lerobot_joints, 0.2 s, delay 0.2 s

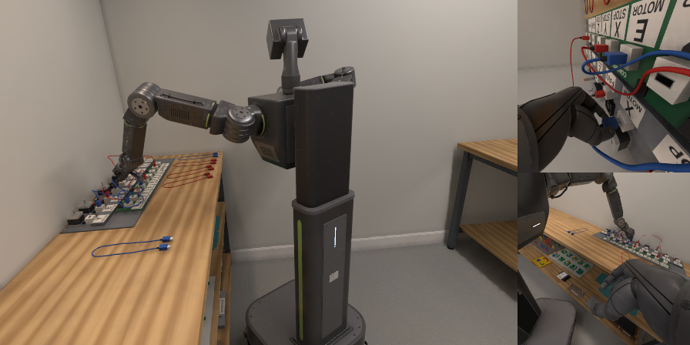R joints -55 118 54 126 142 -51 -25, 331 -121 196, -45 14 -88, 29 96 0, 17, tips 12 19 105, 13 60 105, 5 36 63, -8 33 56, -18 32 50. L joints -57 134 -5 86 149 25 -64, 578 548 56, 37 64 -67, -87 49 -1, 5, tips 13 -26 104, 13 -51 105, 5 -37 53, -8 -36 47, -18 -35 43. Torso joints 684. Base. Camera -782 702 526, 78 -51 -36, -57 -82 -6
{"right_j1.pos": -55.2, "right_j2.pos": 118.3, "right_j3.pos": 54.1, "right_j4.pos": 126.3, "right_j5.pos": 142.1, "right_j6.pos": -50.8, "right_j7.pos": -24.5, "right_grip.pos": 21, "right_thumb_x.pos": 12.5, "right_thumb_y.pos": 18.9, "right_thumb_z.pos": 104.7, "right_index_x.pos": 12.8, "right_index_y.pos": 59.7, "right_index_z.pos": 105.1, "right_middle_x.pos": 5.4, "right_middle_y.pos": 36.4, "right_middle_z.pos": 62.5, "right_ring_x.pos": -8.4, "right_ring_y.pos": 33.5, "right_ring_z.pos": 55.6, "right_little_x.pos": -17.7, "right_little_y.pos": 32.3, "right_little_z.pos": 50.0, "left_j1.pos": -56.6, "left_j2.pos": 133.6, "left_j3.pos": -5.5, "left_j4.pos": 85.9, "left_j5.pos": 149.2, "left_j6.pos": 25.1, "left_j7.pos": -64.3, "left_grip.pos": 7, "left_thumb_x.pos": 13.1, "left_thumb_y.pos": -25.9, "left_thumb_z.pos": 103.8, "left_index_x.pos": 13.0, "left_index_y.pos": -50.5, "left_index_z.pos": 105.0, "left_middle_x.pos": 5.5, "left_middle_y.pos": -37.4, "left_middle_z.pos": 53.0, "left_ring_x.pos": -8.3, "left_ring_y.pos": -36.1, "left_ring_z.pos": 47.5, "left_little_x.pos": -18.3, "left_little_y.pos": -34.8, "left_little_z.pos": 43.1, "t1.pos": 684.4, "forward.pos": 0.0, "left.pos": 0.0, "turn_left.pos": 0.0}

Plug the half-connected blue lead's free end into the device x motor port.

{"right_j1.pos": -55.3, "right_j2.pos": 118.5, "right_j3.pos": 54.1, "right_j4.pos": 126.1, "right_j5.pos": 142.2, "right_j6.pos": -50.8, "right_j7.pos": -24.5, "right_grip.pos": 20, "right_thumb_x.pos": 12.7, "right_thumb_y.pos": 18.8, "right_thumb_z.pos": 104.7, "right_index_x.pos": 12.7, "right_index_y.pos": 59.7, "right_index_z.pos": 105.0, "right_middle_x.pos": 5.4, "right_middle_y.pos": 36.4, "right_middle_z.pos": 62.7, "right_ring_x.pos": -8.4, "right_ring_y.pos": 33.4, "right_ring_z.pos": 55.7, "right_little_x.pos": -17.4, "right_little_y.pos": 32.4, "right_little_z.pos": 50.0, "left_j1.pos": -58.3, "left_j2.pos": 134.2, "left_j3.pos": -5.3, "left_j4.pos": 86.0, "left_j5.pos": 153.0, "left_j6.pos": 28.6, "left_j7.pos": -63.9, "left_grip.pos": 0, "left_thumb_x.pos": 18.1, "left_thumb_y.pos": -57.9, "left_thumb_z.pos": 87.8, "left_index_x.pos": 20.0, "left_index_y.pos": -19.5, "left_index_z.pos": 87.0, "left_middle_x.pos": 5.5, "left_middle_y.pos": -38.2, "left_middle_z.pos": 53.1, "left_ring_x.pos": -8.3, "left_ring_y.pos": -36.1, "left_ring_z.pos": 46.5, "left_little_x.pos": -18.0, "left_little_y.pos": -35.0, "left_little_z.pos": 43.4, "t1.pos": 684.2, "forward.pos": 0.1, "left.pos": -0.2, "turn_left.pos": 0.0}
